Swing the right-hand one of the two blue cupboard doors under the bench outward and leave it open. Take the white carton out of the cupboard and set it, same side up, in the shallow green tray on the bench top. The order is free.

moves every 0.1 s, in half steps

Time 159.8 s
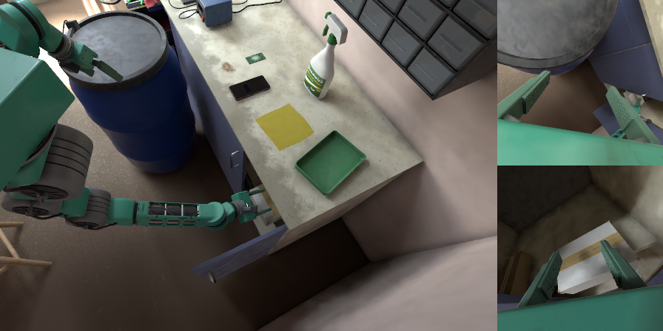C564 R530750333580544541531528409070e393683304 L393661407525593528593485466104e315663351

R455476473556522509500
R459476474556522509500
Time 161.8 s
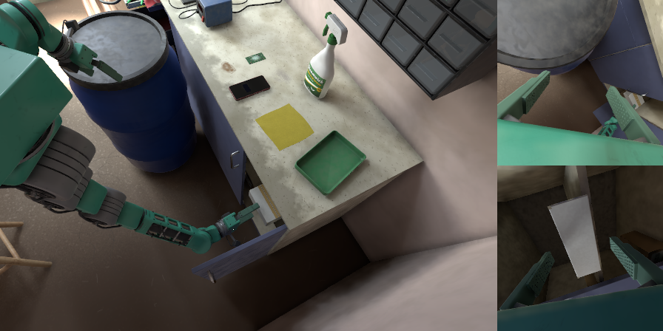C564 R520766328583517553485599492104e402688307 L392661407526593528593485466104e314662350

R546502529500502500500e531508490
R543500527500502500460e531504492
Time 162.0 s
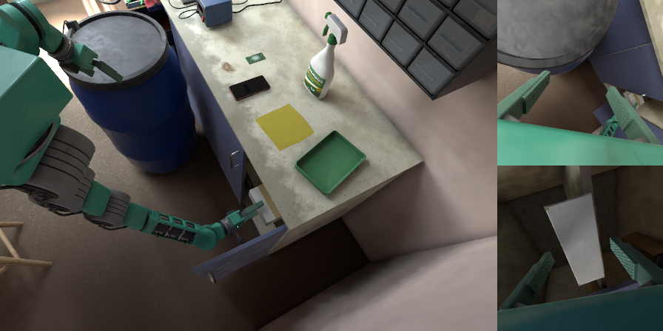C564 R525766331583517553485599492104e406689306 L393661407525593528593485466104e314662350

R533502522500502500460e526502496
R521496513500502500460e512500499
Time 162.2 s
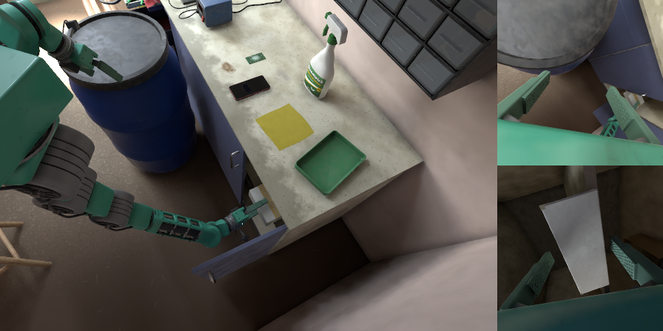C564 R528766333584517552485599492104e409689305 L393661407525593528593485466104e314662351

R510484507e494498500
R502480500498500500460e486496501
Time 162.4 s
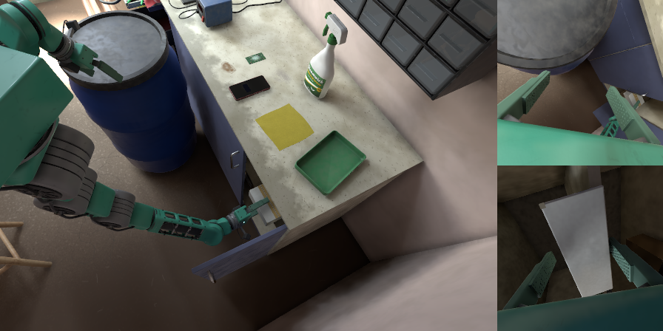C564 R530765334584517552485599492091e409689305 L393661407525593528593485466104e314662351

R498488498498500500460e490498501
R500496498500500500460e498500500
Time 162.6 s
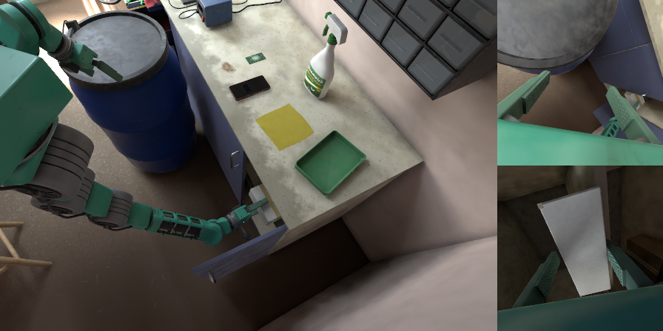C564 R529764334584517552485598491074e407688305 L392661407525593528593485466104e314662350

R502498500500500500460e502500500
R502498500500500500460e502500500
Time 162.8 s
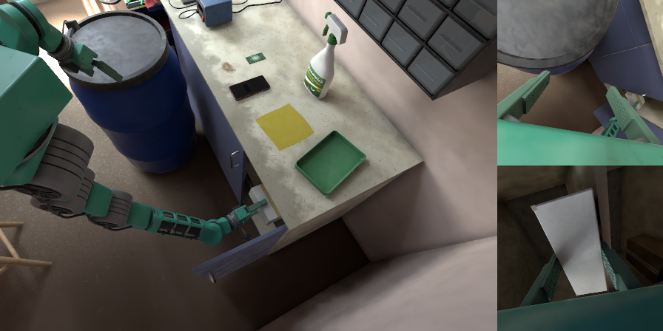C564 R530764334584517552485598492064e407688305 L392661407525593528593485466104e314662350

R500500500500500500460e500500500
R500500500500500500460e500502500
